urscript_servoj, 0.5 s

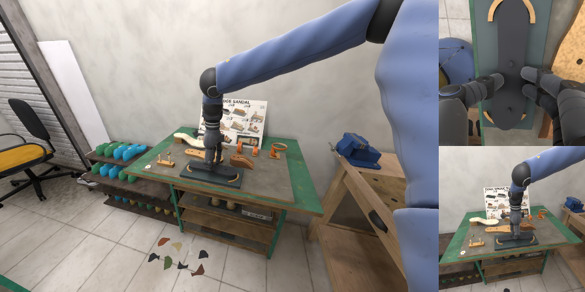R joints 132 25 -124 113 -60 30 -158, 682 -74 69, -2 3 -100, 90 -44 -4, 27, tips 0 -24 175, 15 23 177, -15 29 177. Torso joints 513. Base. Head -9 30. Camera 145 -19 474, 85 -14 -50, -16 -99 0
servoj([2.3037, 0.4313, -2.1606, 1.9801, -1.0516, 0.5300, -2.7611])
rq_move(209)
set_thumb([0.000, -0.024, 0.175])
set_index([0.015, 0.023, 0.177])
set_middle([-0.015, 0.029, 0.177])
set_torso([0.513])
set_base([0.000, 0.000, 0.0000])
set_head([-0.1637, 0.5185])

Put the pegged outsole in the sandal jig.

servoj([2.2952, 0.4422, -2.1577, 1.9944, -1.0402, 0.5026, -2.7478])
rq_move(233)
set_thumb([0.000, -0.010, 0.170])
set_index([0.015, 0.013, 0.173])
set_middle([-0.015, 0.018, 0.174])
set_head([-0.1616, 0.5206])
